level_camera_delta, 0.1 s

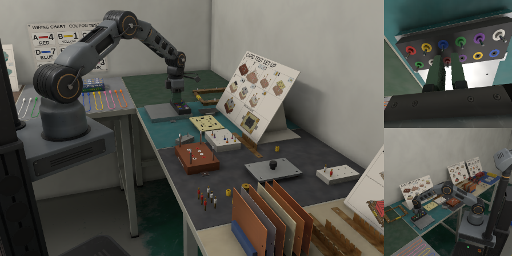R -76 496 1467, 0 100 -1, 30 0 -95, 14. Base. Camera 557, 0 40 92, 100 1 0

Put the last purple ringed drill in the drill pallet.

R505480488 B500500500
